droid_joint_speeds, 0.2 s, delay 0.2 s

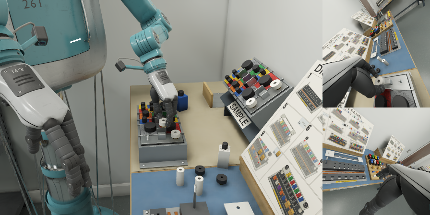R joints 31 26 -17 109 23 -93 23, 507 -253 272, 0 0 -100, 100 0 0, 96, tips 15 -12 123, 21 106 124, 4 106 125. L joints 20 36 -54 117 10 -71 48, 383 132 120, 0 0 -100, -97 24 1, 12, tips 15 -28 124, 16 -65 125, 6 -45 63. Torso joints 503. Base. Camera 814 -390 512, -57 68 -46, 77 64 -1

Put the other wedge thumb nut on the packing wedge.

[0.00, 0.00, 0.00, -0.01, 0.00, 0.00, 0.00, 0.00, 0.000, 0.000, 0.000, 0.000, 0.000, 0.000, 0.000, 0.000, 0.000, -0.12, -0.32, -0.10, -0.18, -0.42, -0.24, 0.31, 1.00, 0.000, 0.000, 0.000, 0.000, 0.000, 0.000, 0.000, 0.000, 0.000, 0.000, 0.000, 0.000, 0.00]
